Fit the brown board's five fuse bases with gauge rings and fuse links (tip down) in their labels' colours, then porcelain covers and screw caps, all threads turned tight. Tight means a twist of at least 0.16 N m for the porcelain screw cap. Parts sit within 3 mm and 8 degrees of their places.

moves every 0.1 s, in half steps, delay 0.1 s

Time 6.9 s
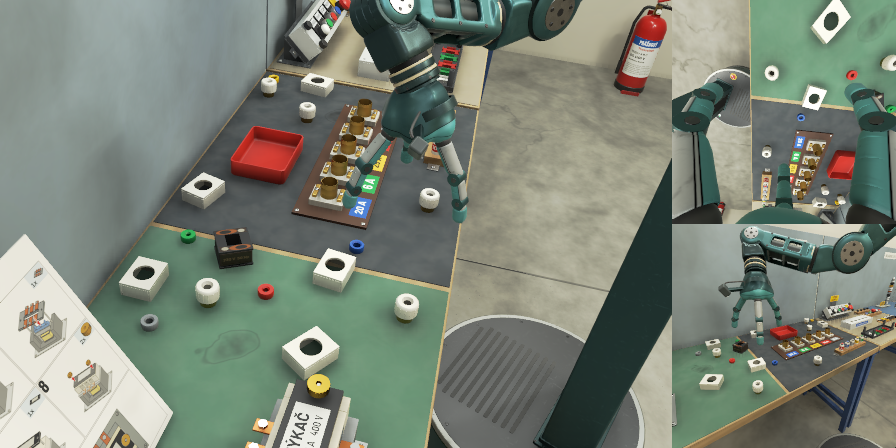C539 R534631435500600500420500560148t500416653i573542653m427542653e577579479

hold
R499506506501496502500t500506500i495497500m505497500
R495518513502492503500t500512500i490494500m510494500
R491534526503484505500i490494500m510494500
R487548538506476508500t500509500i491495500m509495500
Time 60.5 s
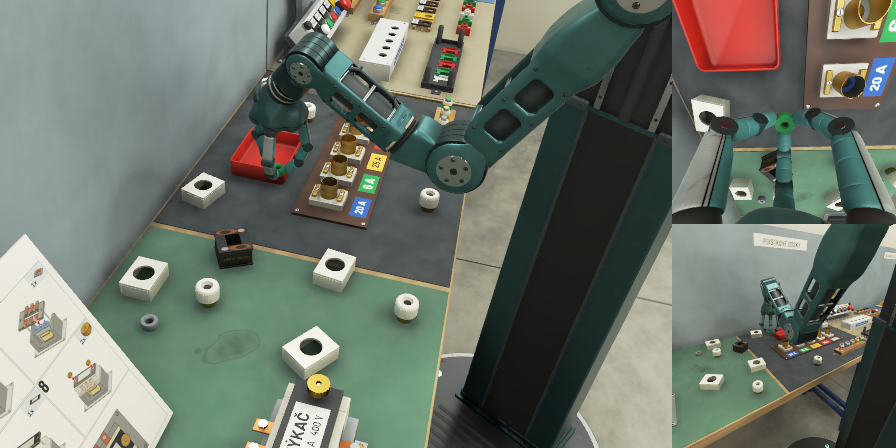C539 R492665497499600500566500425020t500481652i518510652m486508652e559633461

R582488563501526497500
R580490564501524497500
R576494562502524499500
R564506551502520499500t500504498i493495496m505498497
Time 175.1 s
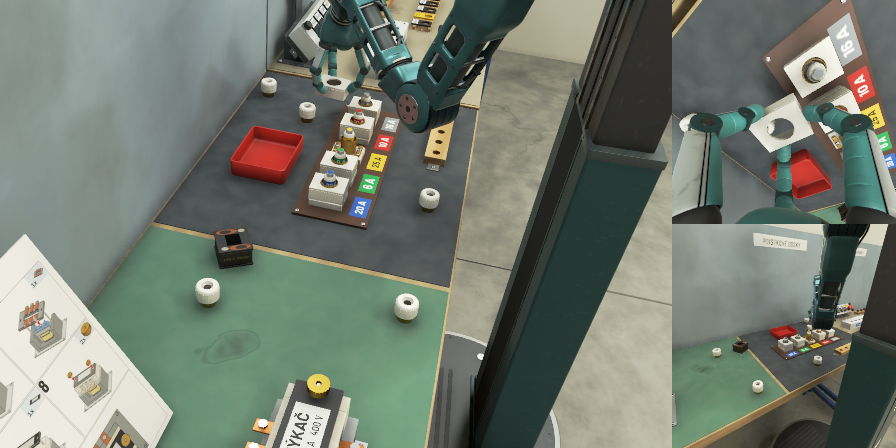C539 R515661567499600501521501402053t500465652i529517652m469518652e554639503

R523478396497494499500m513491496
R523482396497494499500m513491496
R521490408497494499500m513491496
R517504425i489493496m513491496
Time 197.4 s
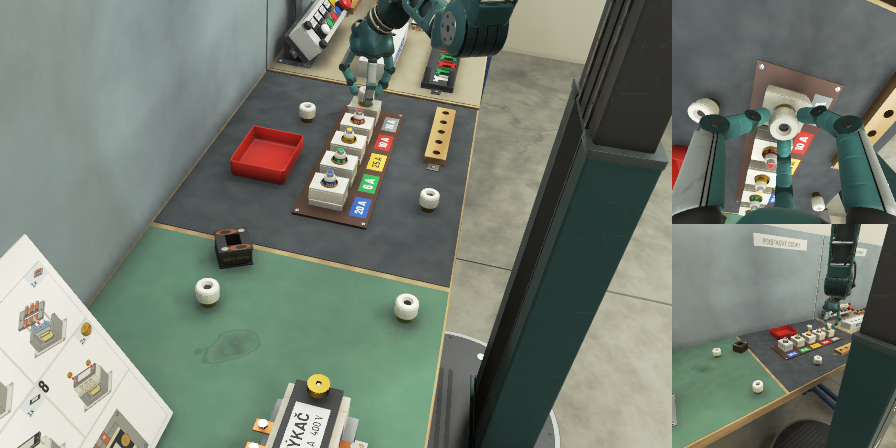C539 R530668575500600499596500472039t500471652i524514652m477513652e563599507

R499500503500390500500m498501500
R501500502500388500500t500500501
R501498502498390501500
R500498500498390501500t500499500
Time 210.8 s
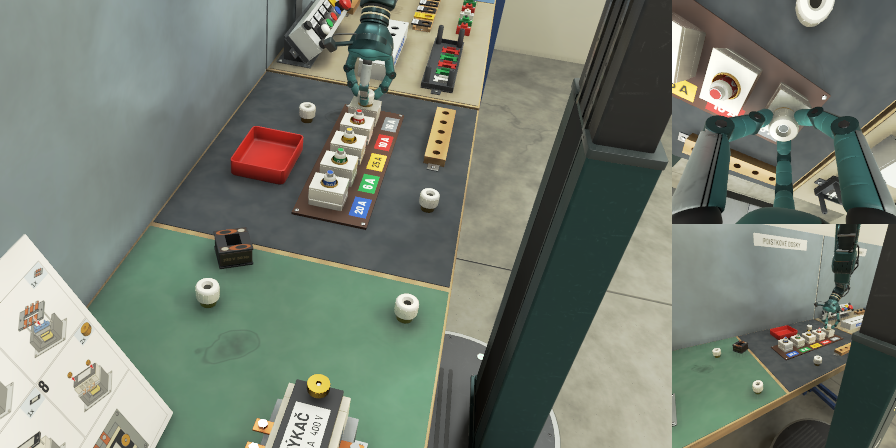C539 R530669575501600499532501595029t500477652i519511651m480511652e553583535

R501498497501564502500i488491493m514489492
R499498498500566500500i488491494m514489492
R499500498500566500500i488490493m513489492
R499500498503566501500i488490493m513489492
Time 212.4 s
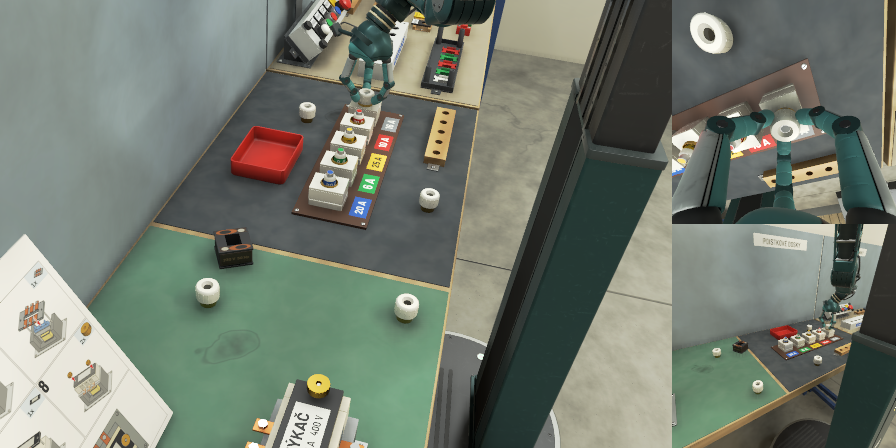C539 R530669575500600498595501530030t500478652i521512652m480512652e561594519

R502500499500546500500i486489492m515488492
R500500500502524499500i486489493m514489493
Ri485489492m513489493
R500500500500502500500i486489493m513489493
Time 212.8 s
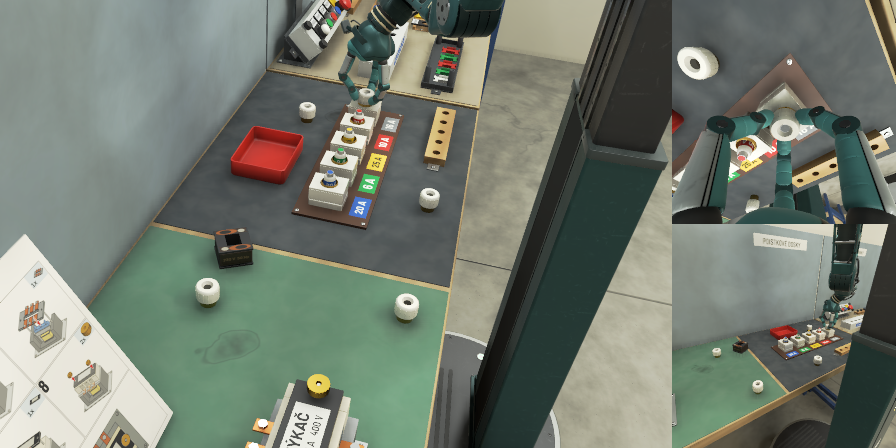C539 R530669575500600499599500510029t500478652i521512652m481511652e562596515

Ri486489493m513489493
Rt500507497i491493496m508493496
Rt500501500i498499500m502499500
Rt500499500i501500500m499500500
Rt500499500i501501500m499501500
R500502500500502500500t500498499i502501499m499501499
Rt500498500i502501500m498501500
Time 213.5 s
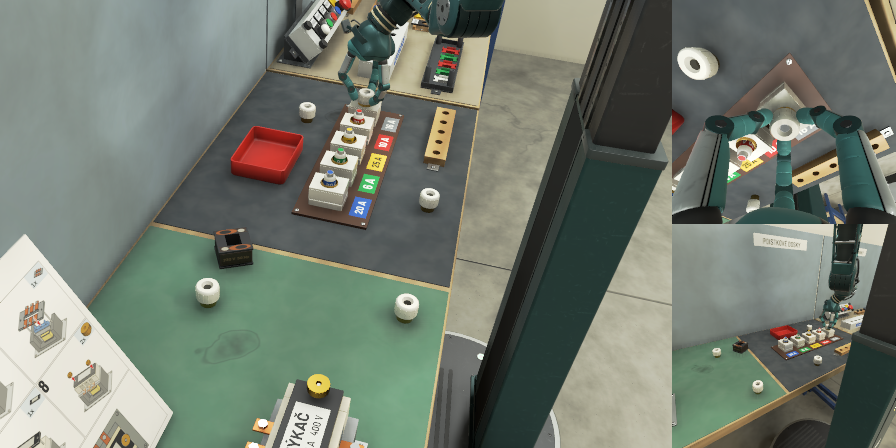C539 R530669575500600499600500510033t500476652i523513652m479512652e562596515

Rt500492500i506503500m493504500
hold
Ri504502500m495503500
hold
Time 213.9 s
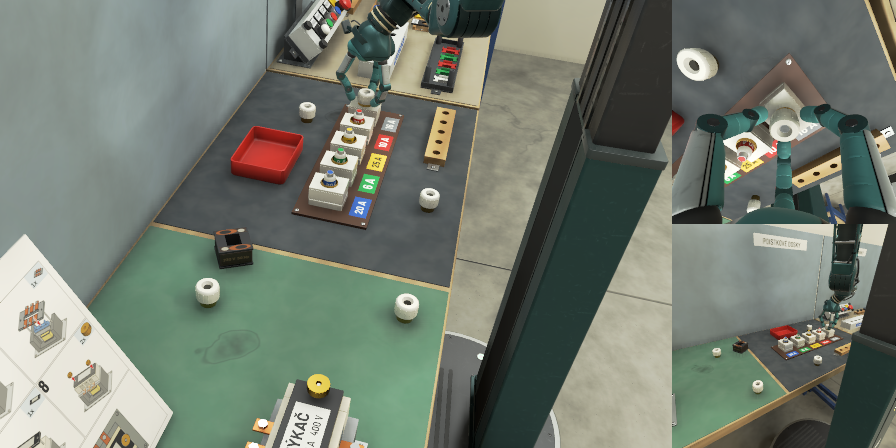C539 R530669575500600499600500509047t500468652i528516652m473516652e562596515

R500500500500492500500
R500500500500470500500
R500498500500444500500
R501498502500420500500
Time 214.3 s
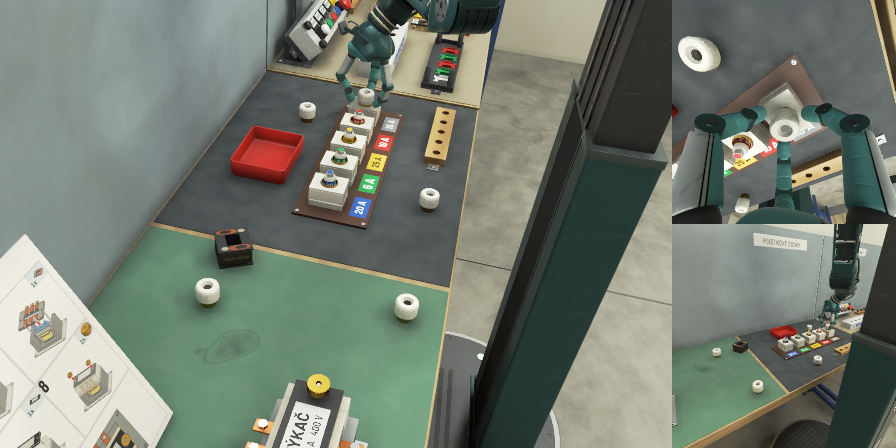C539 R530669575500600499595500531048t500468652i528516652m472516652e561594519

R500500500500406500500
R498500501500400500500
R498500501500400500500
R498498501499400498500
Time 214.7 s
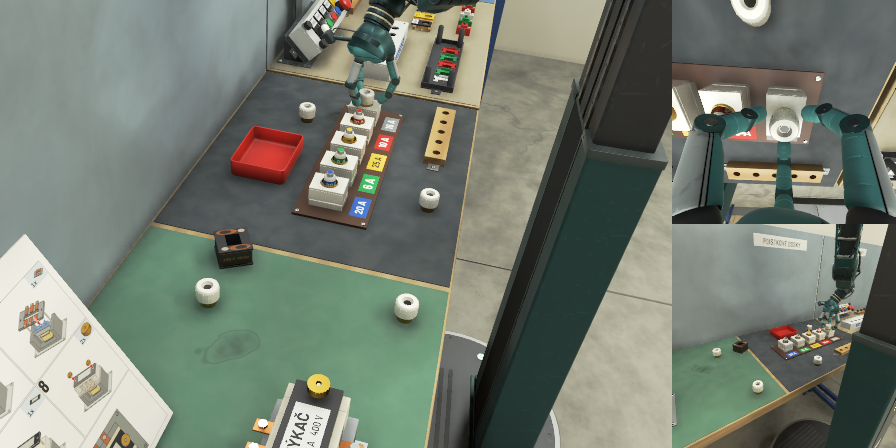C539 R530670575501600500549500587048t500468652i528516652m472516652e555586532

R499498498499400498500
R499498498500400500500
R499498498500400500500
R498498501500400500500
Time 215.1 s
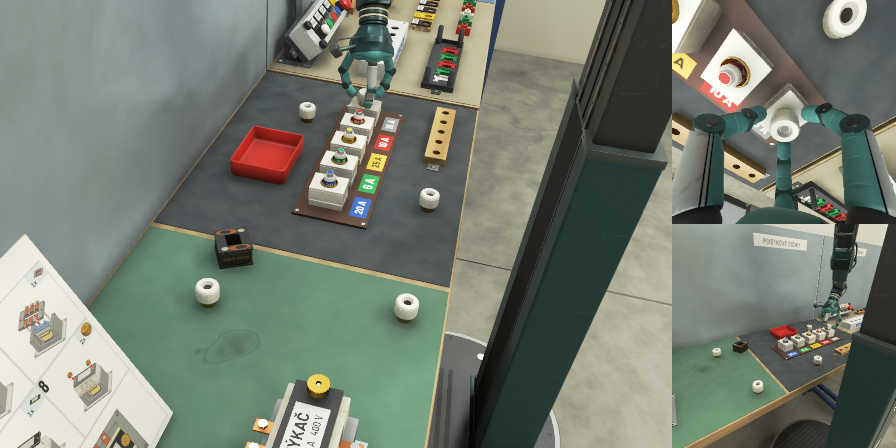C539 R530669575501600501476500597048t500468652i528516652m472516652e547578539

R499496498500400500500
R499490498500400500500
R501486497499402498500
R500476500500404500500
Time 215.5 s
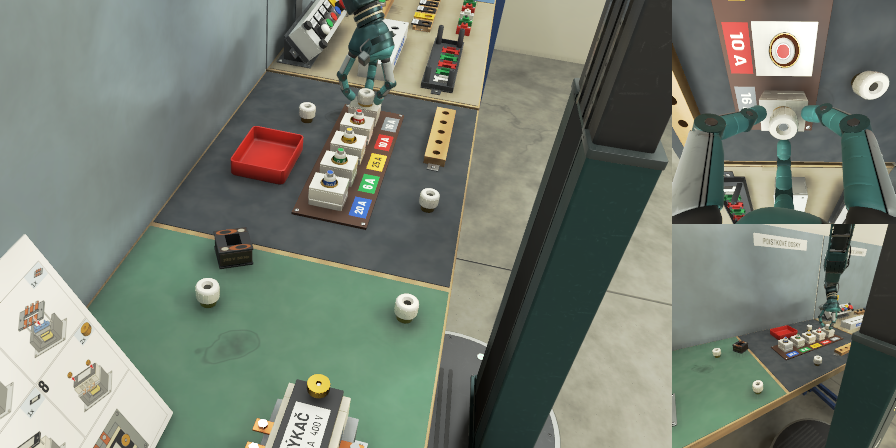C539 R530667575500600501416500554048t500468652i528516652m472516652e544584530

R494470499500410500500
R478468496502424499500
R453472496502430499500
R427486497499418498500
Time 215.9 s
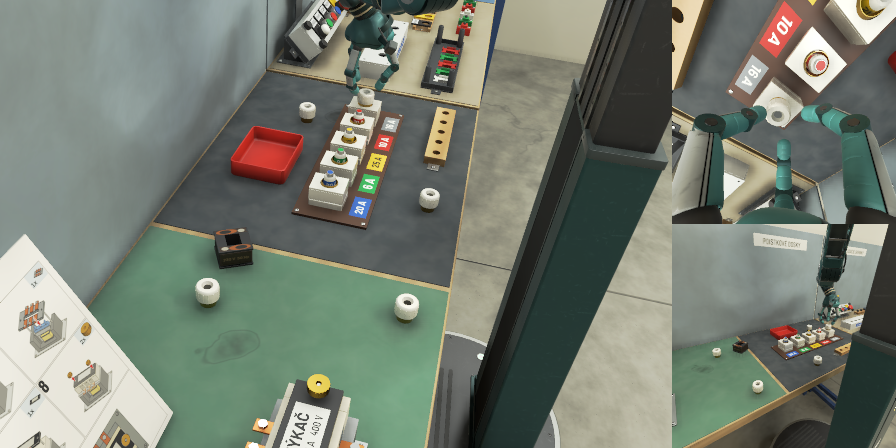C539 R525661575500600501400500495048t500468652i528516652m472516652e544590520

R410502496497406499500
R405512495498404501500
R413520494500412500500
R432526493500430500500
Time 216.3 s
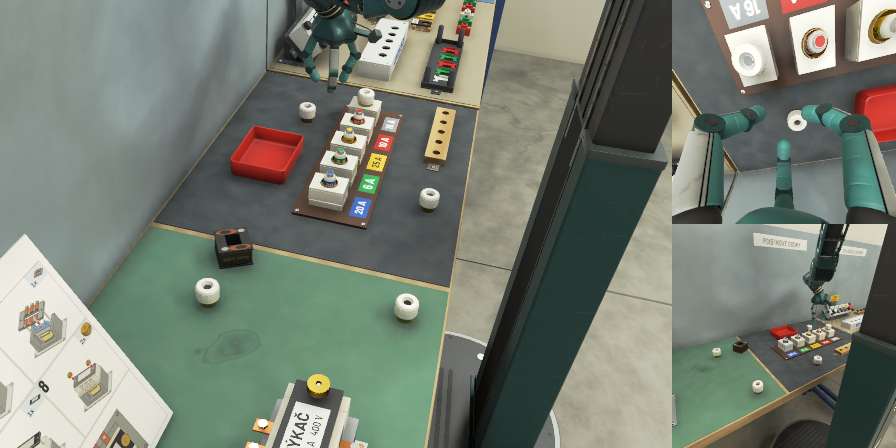C539 R506663574501600500426500432048t500468652i528516652m472516652e537590516

R453530496499452503500
R477526499499476503500
R493520500
R500510500501500502500
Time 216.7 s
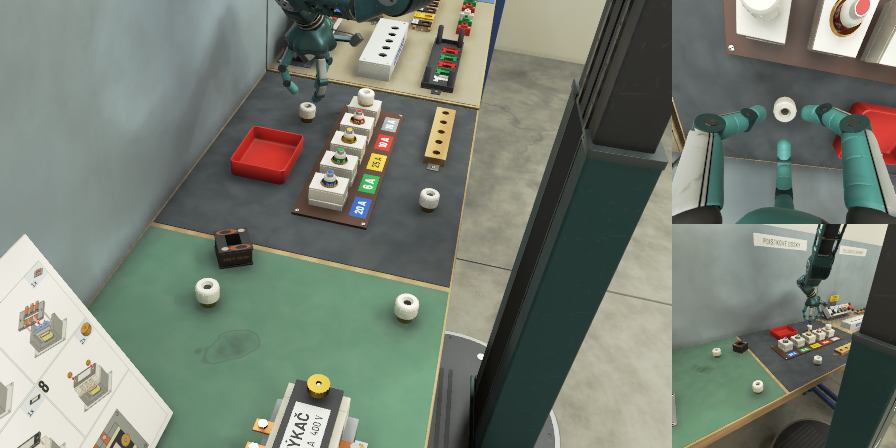C539 R499668573500600499444500417048t500468652i528516652m472516652e534588516

hold
hold
hold
R500514500
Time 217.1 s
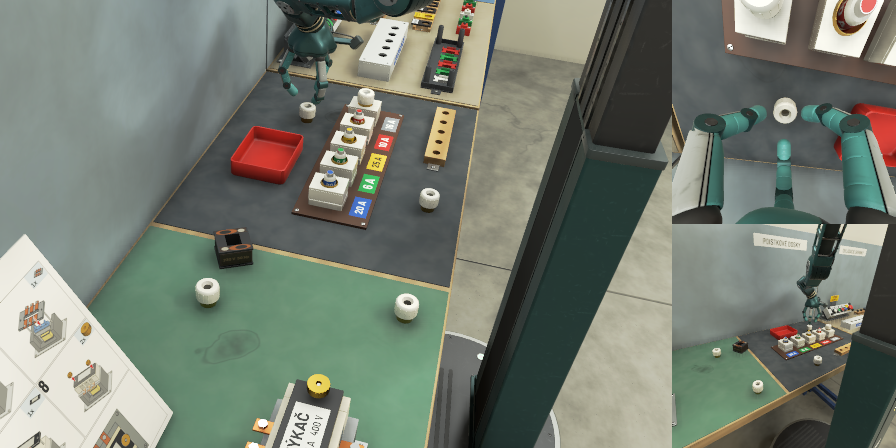C539 R500668573500600500444500417048t500468652i528516652m472516652e535588516

R499530498500498500500
R499538498
R500536500
R500526500
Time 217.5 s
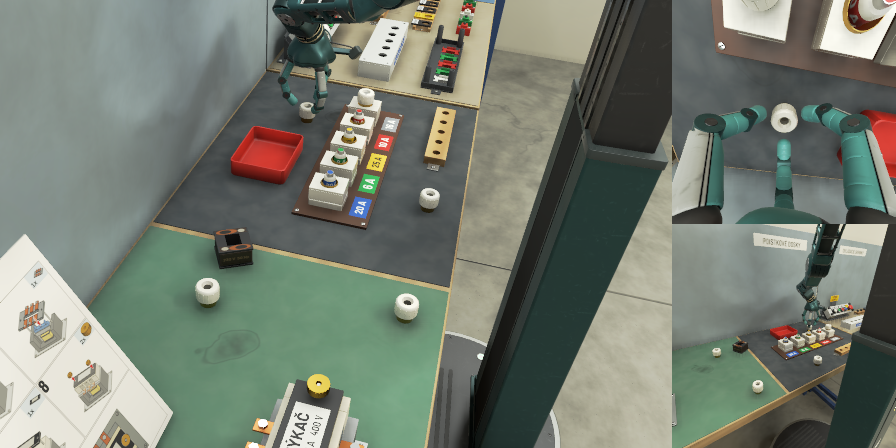C539 R499676573500600500445500417048t500468652i528516652m472516652e531585519

R500516500
R500508500
hold
hold
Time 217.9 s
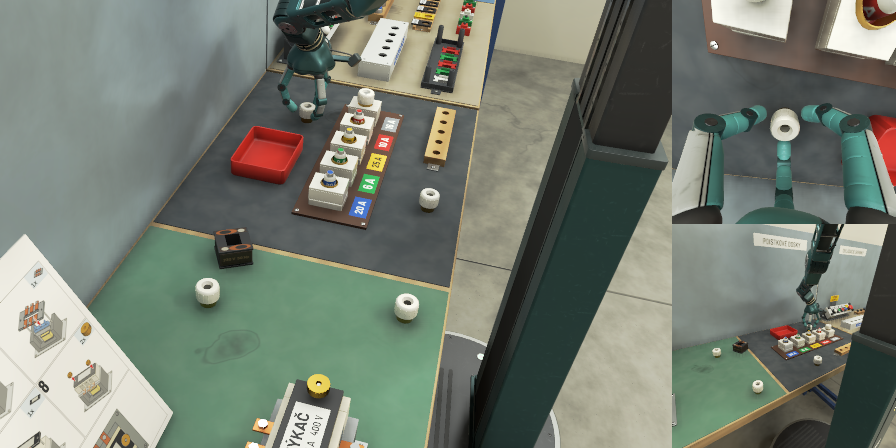C539 R499678573500600500445500417048t500468652i528516652m472516652e529583521

hold
Rt500505500i496498500m504498500
Rt500510500i491495500m509495500
Rt500511500i491495500m510494500
Rt500501499i498499499m503498499
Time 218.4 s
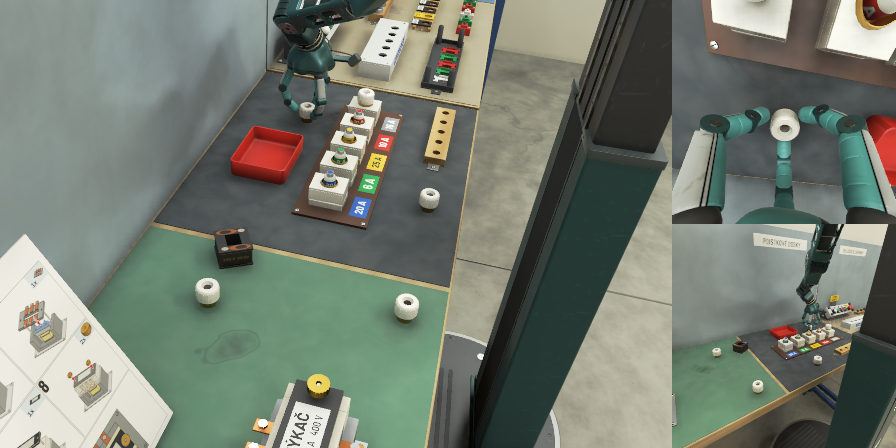C539 R499678573500600500445500417033t500476652i522513652m478513653e529583521

Rt500503498i494497497m506496497
Rt500507497i489494495m511494495
R500494500t500510497i488493495m512493495
R500482500t500508497m511493495
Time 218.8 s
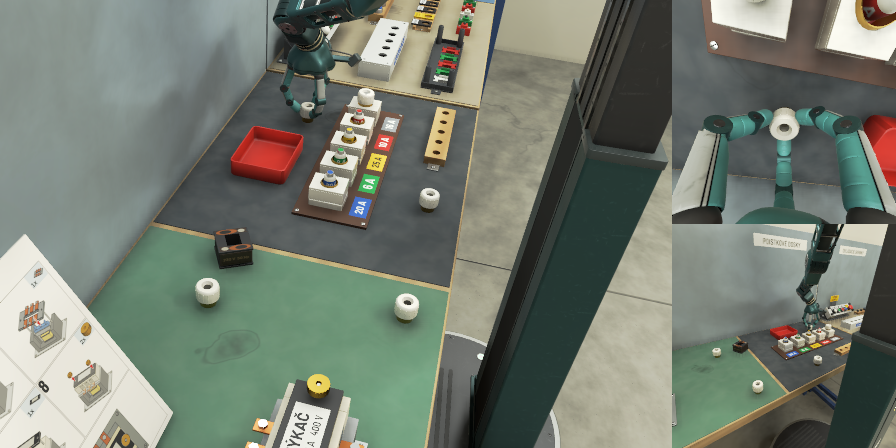C539 R499678573500600500445500417030t500477651i520512651m480512651e530583520

R503468493500494500500
R509456484500484500500
R513448477500478500500
R515444473500472500500
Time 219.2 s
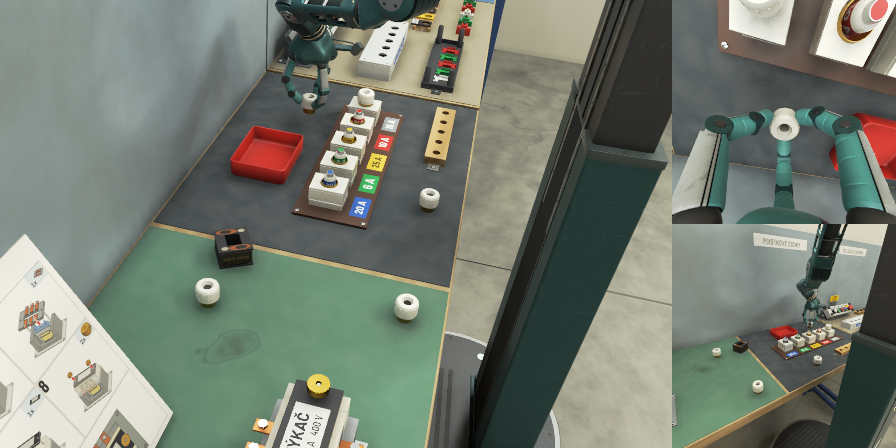C539 R501669570500600500453500412030t500477651i520512651m480512651e539592511

R517442469502468499500
R517446471500470500500
R516454474500472500500
R512468479500476500500
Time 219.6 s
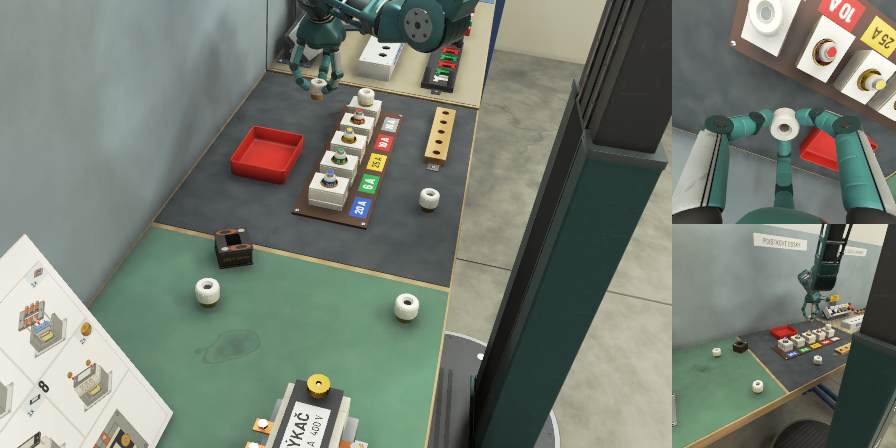C539 R505657563500600500474500403030t500477651i520512651m480512651e549598502

R508484483500482500500
R504500492500490500500
R502512496
hold
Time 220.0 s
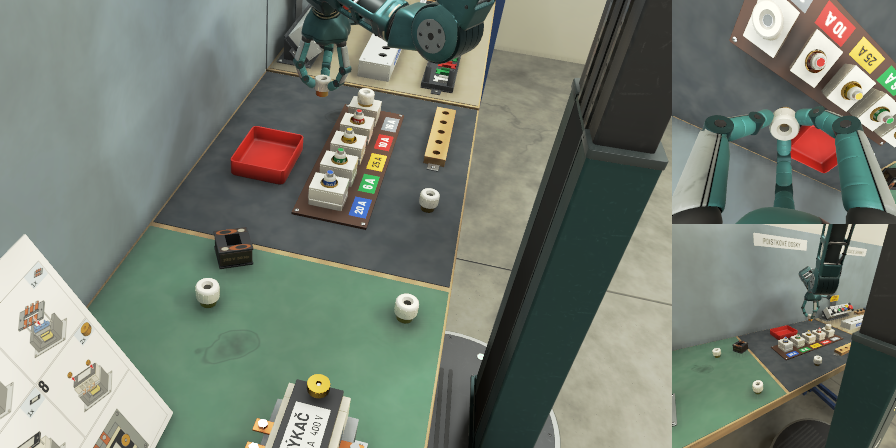C539 R506656561500600500483500401030t500477651i520512651m480512651e552599499

hold
hold
B499500502
R500500500 B490500511
B475499528
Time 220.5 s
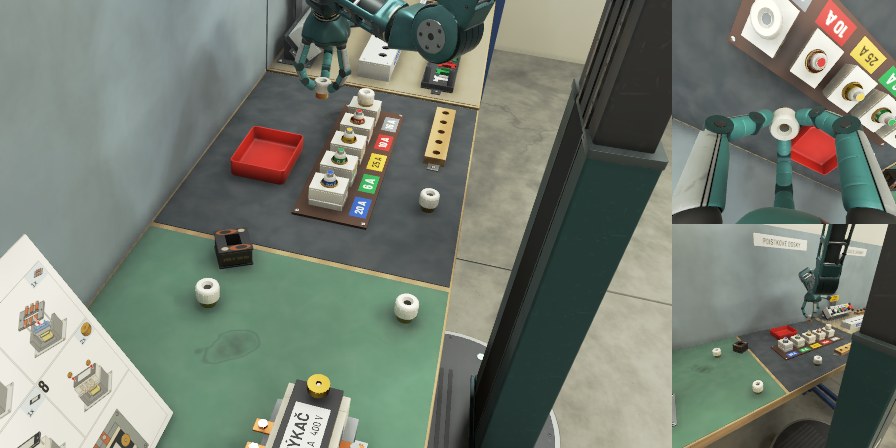C539 R506657561500600500483500401030t500477651i520512651m480512651e553599498

R503498498 B460498545
R509494496501498502500 B450498555
B447497557
B451498555
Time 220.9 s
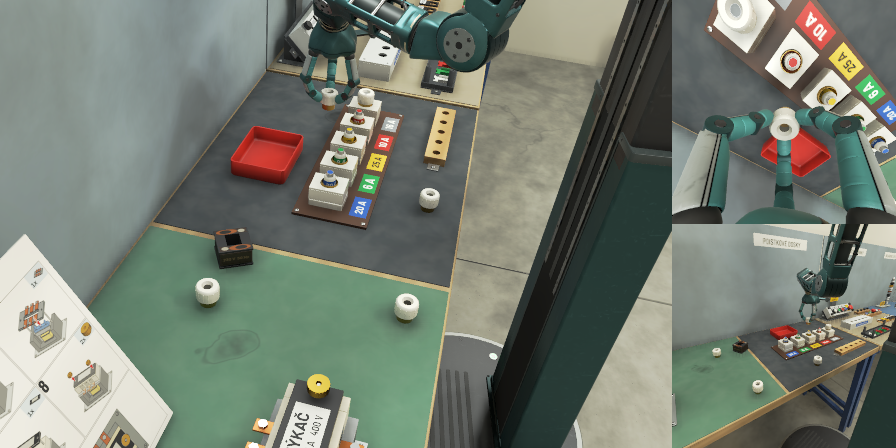C539 R513657546500600501498501400030t500477651i520512651m480512651e570599490

B461498543
B476499527
B491500509
R491504501
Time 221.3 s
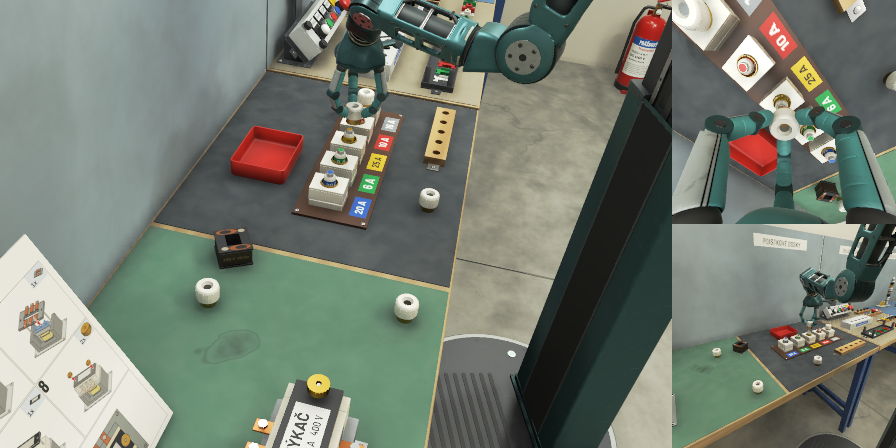C539 R522656535499600501509501400030t500477651i520512651m480512651e582599487

hold
hold
hold
hold
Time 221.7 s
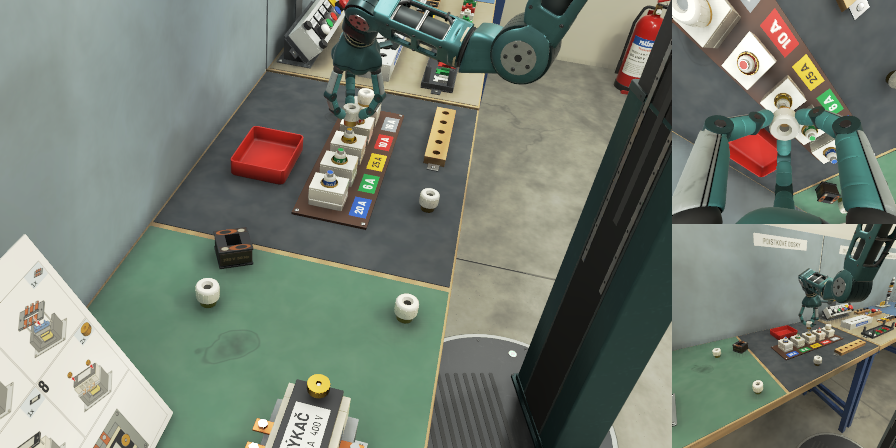C539 R520657535500600501509501400030t500477651i520512651m480512651e581599487

hold
hold
hold
hold
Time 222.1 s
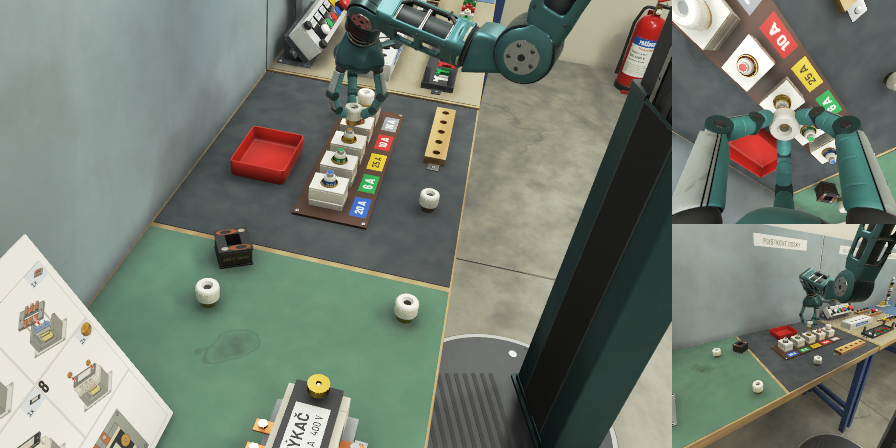C539 R521657536500600501509501400030t500477651i520512651m480512651e581599487

R499508503i488495495m512494495
R499518506498502501500
R499528506i488495495m512495495
R497534502500502500500i488495495m511495495
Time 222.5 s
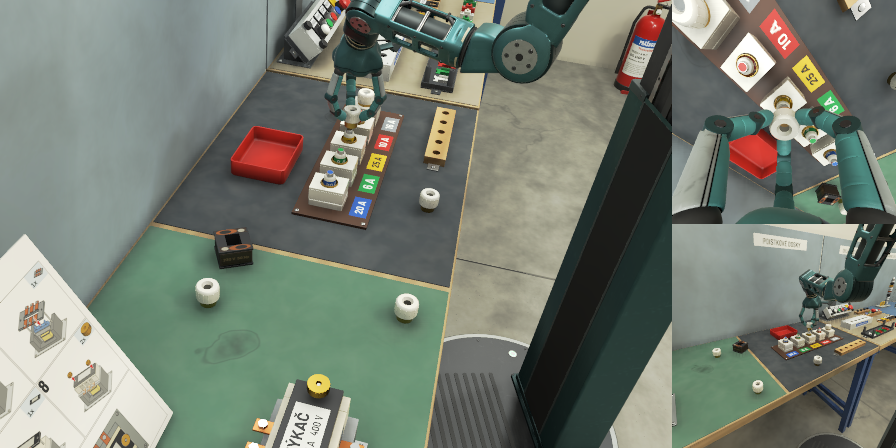C539 R521660536500600500508500400029t500477651i520512651m480511651e580599488

R497532499i488495495m511495495
R500524500i488495495m511495495
R502516499i488495495m512495495
R502508499i488495495m512495495
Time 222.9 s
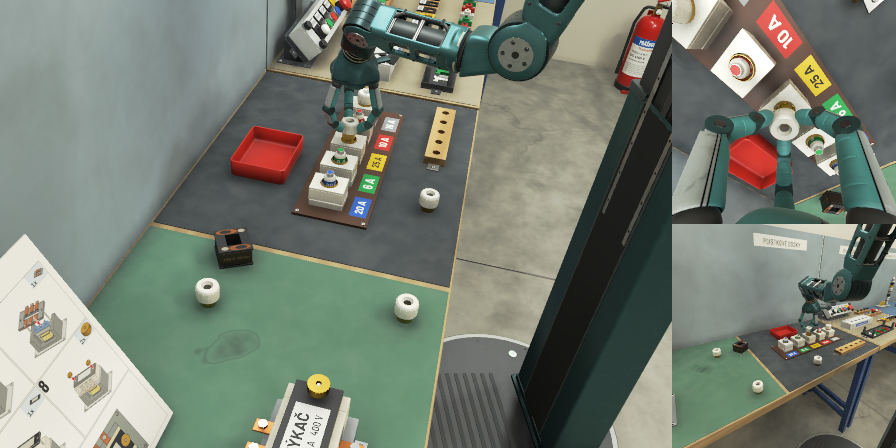C539 R520666536500600500508500400029t500477651i520512651m480511651e579599488

R500504500i488495495m511495495
Ri488495495m511495495
Ri488495495m511495495
Ri488495495m511495495
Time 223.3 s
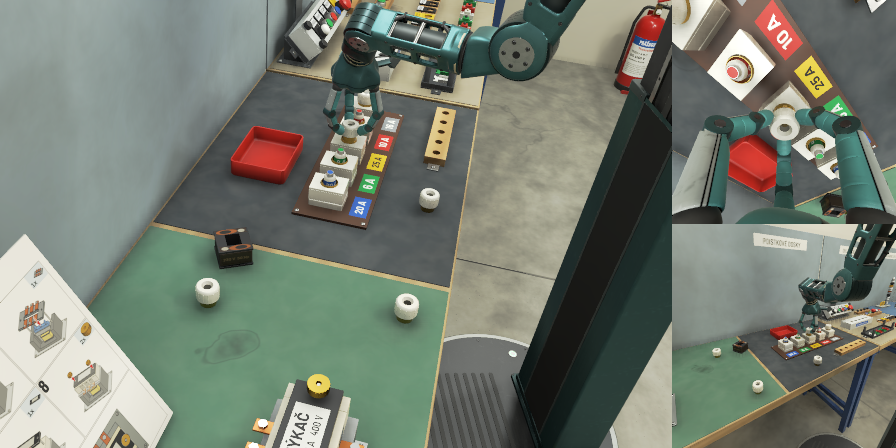C539 R521667536500600500508500400029t500477651i521512651m480511651e580599488

Ri488495495m511495495
R500500500500506500500i488495495m511495495
R498500501500520500500i488495495m511495495
R498502501500554500500i488495495m511495495
R499502498500588500500i488495495m511495495
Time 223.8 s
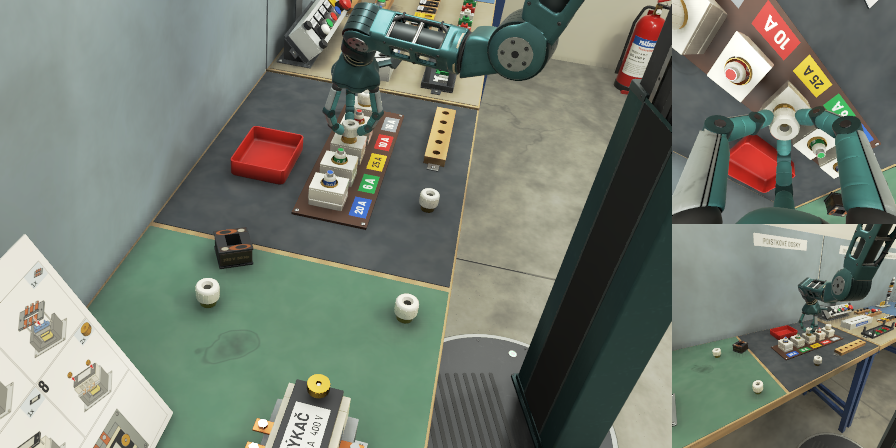C539 R521667536500600500496500400029t500477651i521512651m480511651e576598489

R497502499500604500500i488495495m511495495
R498502501497608499500t500508497i488495495m511495495
R498502501497608499500i488495495m511496495
R497502499499606498500i488495495m511496495
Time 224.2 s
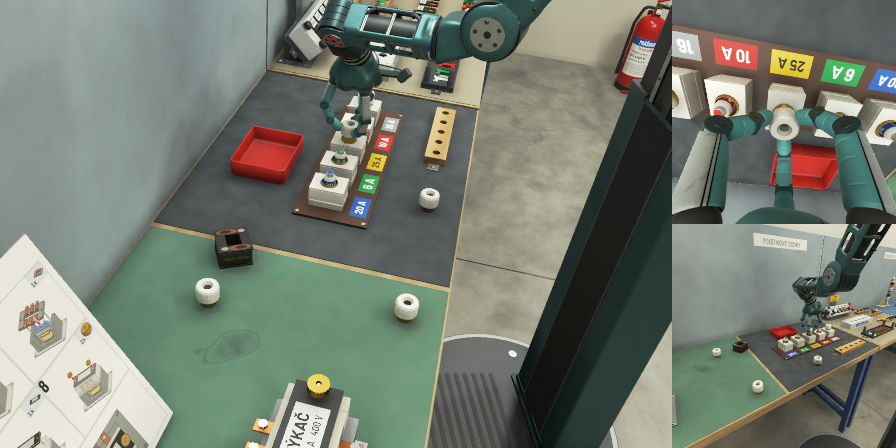C539 R521667536499600500427499431029t500477651i521512651m480511651e563591496

R497500499500608500500i488495495m511496495
R497500499500608500500i488495495m511496495
R497502499497608499500i488495495m511496495
R497502499498608501500i488495495m511496495
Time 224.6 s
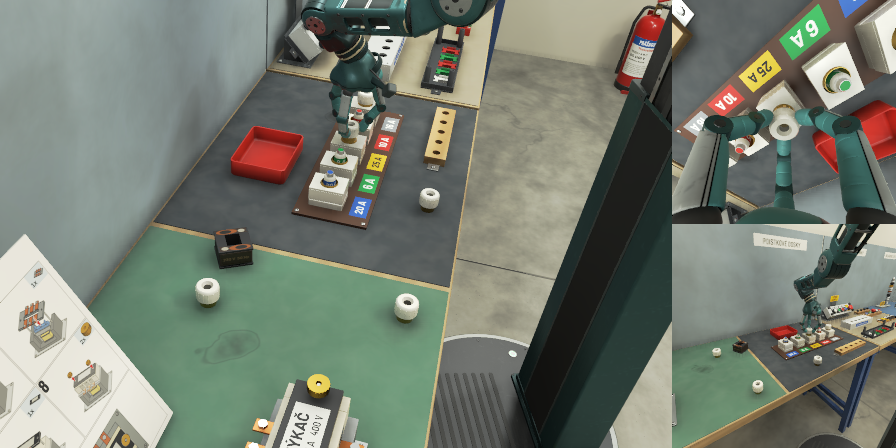C539 R521667536500600501400500504029t500477651i520512651m480511651e554581507

R498500501498608501500i488495495m511496495
R498500501498608501500i488495496m511496496
R497502502498608501500i488495495m511495495
R497502502498608501500i488495495m511495495
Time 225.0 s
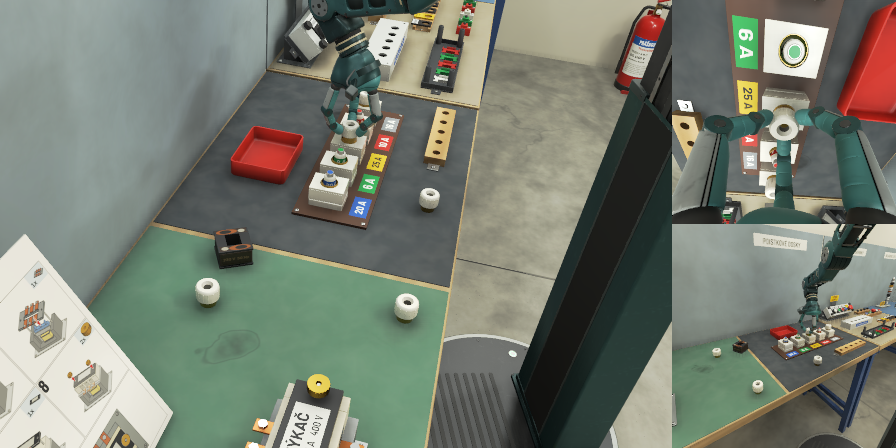C539 R521667536500600501434500575029t500477651i520512651m480511651e556579513

R498502501499608503500i489496495m511495495
R498502501501608502500i489496495m511495495
R498502501501608502500i489496495m511495495
R497502502499608503500i488495495m511495495
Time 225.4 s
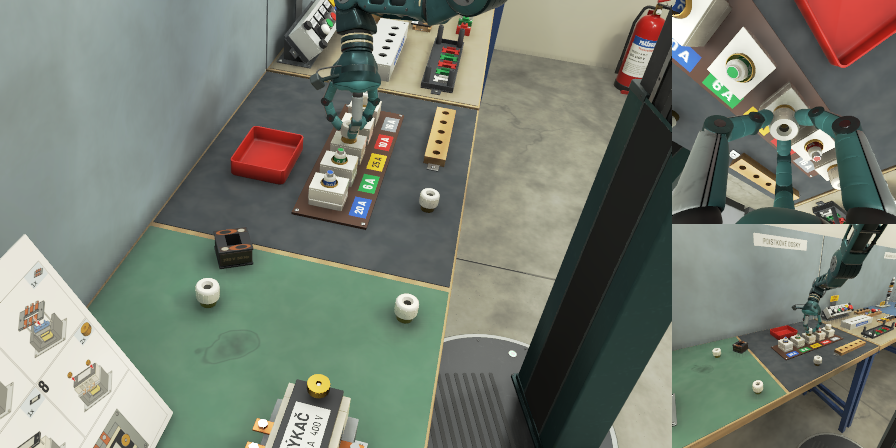C539 R521667536501600501509499600029t500477651i520512651m480511651e568588509

R499502503499608503500i489496495m512495495
R499502503501608502500i489496495m512495495
R498502501501606502500i489496495m512495495
R498502501501606502500i489496496m512495496
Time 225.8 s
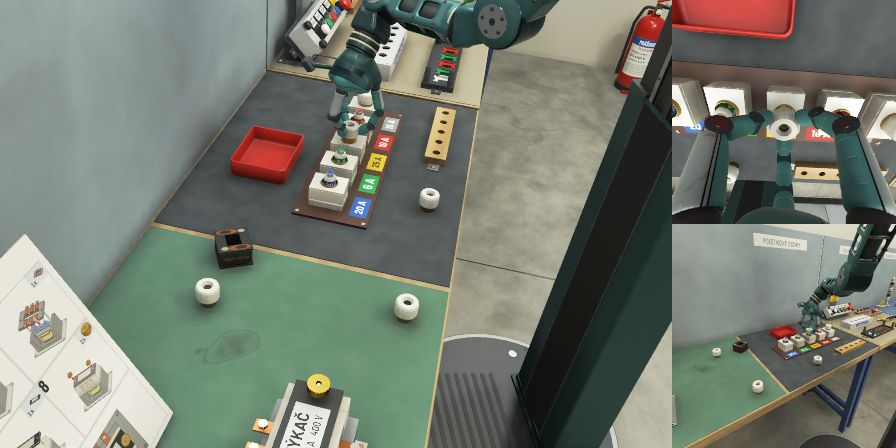C539 R521667536501600500578499563029t500477651i520512651m480512651e580596499

R499502503501608502500i488496495m512495495
R500502500503606501500i488496495m512495495
R498502501503598501500i488496495m512495495
R500502500501590502500i488496495m512495495
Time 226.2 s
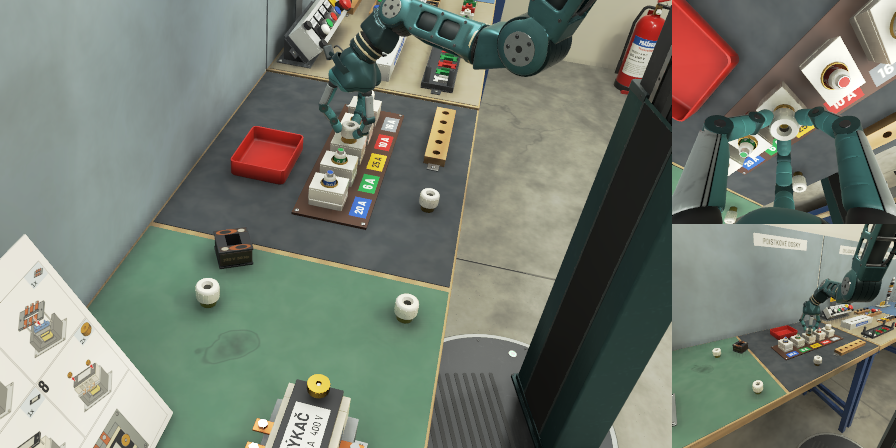C539 R521667536501600500599499488029t500477651i520512651m480512651e586600490

R498500501501566502500i488496495m512495495
R498500501500532500500i488496495m512495495
Ri488496495m512495495
Ri488496495m512495495
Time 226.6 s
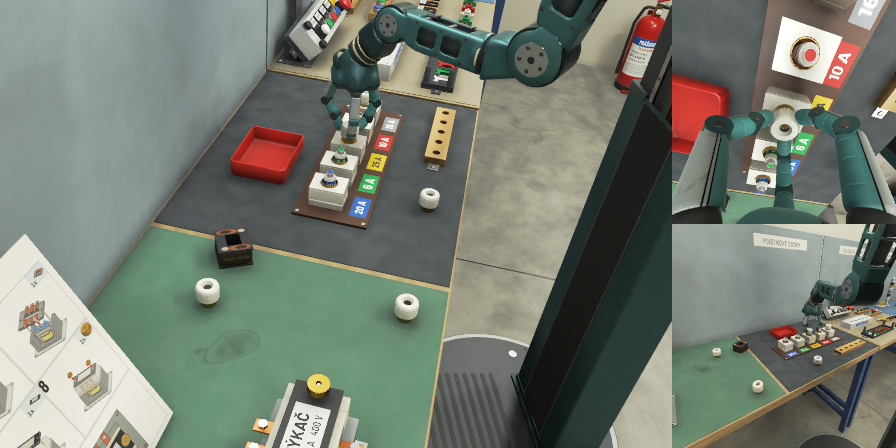C539 R521667536500600500587500451029t500477651i520512651m480512651e587601487

Ri488496495m512495495
Rt500504499i494498498m506498498
R498500501500498500500t500501500i499500500m501500500
R498500501500488500500t500499500i501500500m499500500
R500502500500470500500t500498500i501501500m499501500
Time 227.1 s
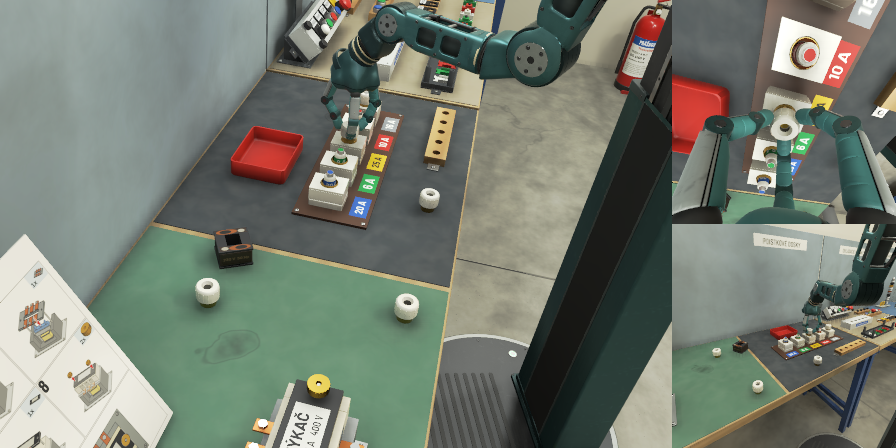C539 R520667536500600500589500455032t500477651i522512652m479512652e587600488

R500502500500446500500t500497500i501501500m498501500
R500502500500420500500i501501500
R500500500500404500500
R501500502500394500500t500499500i501501500m498501500
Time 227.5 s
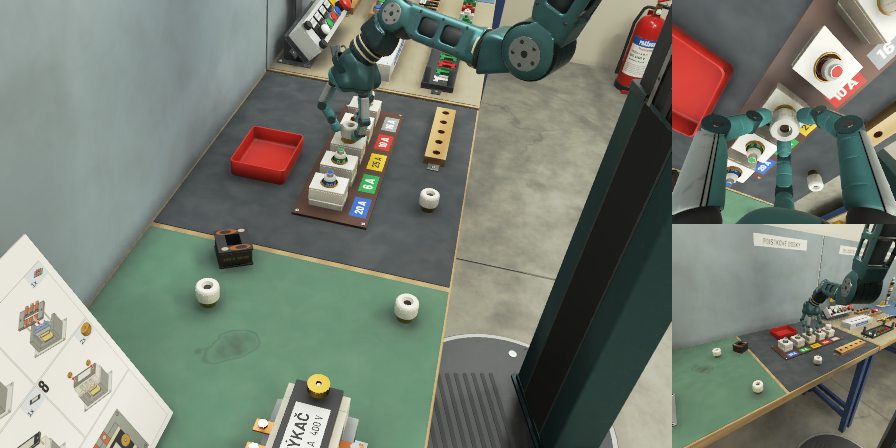C539 R520667536500600500600500508036t500474651i523513652m477513652e585599492

R501500502500390500500t500498500i502501500
R498500501500388500500t500497500m498501500
R498500501500390500500t500497501
R498500501499390498500i501501501
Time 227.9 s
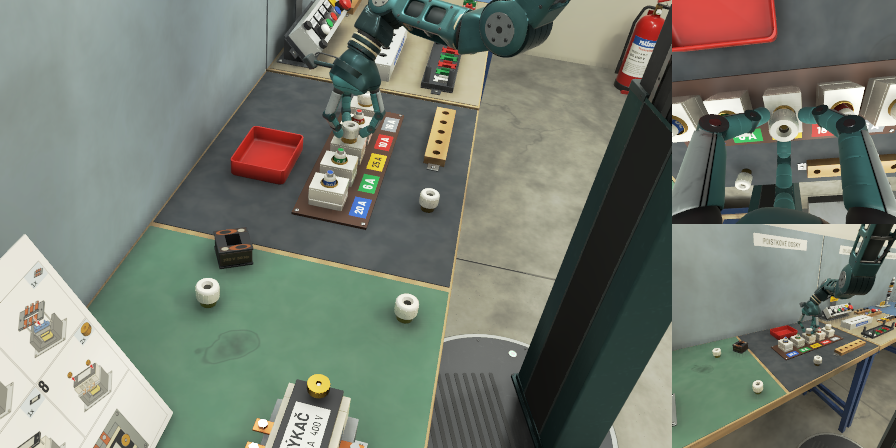C539 R520668536500600501561500579041t500471652i525514652m475514652e576594503

R500500500499390498500
R500498500500390500500
R500498500500390500500m499500500
R499498498499390498500
